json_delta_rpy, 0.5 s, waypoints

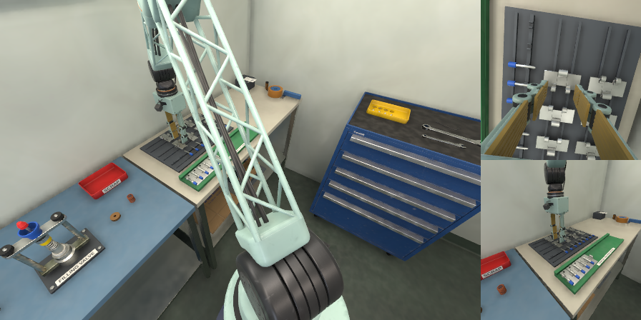R 786 -369 68, -2 0 -100, 100 2 -2, 55. Camera 28 143 726, 42 -58 -70, -81 -58 0

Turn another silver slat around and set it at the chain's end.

{"arm": {"position": {"x": -0.8, "y": 0.5, "z": -12.0}, "rotation": {"roll": -0.2, "pitch": -1.1, "yaw": -0.1}}}
